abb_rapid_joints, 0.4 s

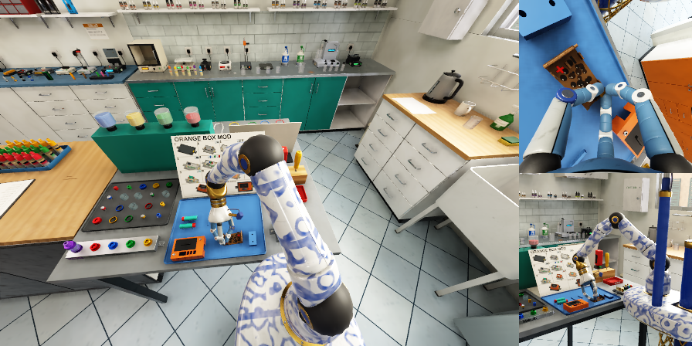R joints -24 45 13 100 12 68 -94, 304 263 30, -61 -2 -79, -43 85 31, 4, tips 0 -11 146, 8 4 145, -9 6 146. Torso joints 593. Base. Camera 19 144 717, 68 -6 -73, -9 -100 0
MoveAbsJ [-24.1,44.6,13.1,100.4,11.8,67.9,-93.7], vmax, fine, tool0;
g_MoveTo 4.1;
Set_thumb [0.0,-11.2,146.1];
Set_index [7.5,4.1,144.7];
Set_middle [-8.6,5.8,145.9];
Set_torso [593.1];
Set_base [0.0,0.0,0.0];

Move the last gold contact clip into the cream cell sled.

MoveAbsJ [-22.2,44.0,14.1,101.6,12.7,66.9,-96.3], vmax, fine, tool0;
g_MoveTo 0.0;
Set_thumb [0.0,-6.5,144.3];
Set_index [4.9,2.9,143.8];
Set_middle [-4.4,2.2,143.2];
Set_base [-0.1,0.1,0.0];
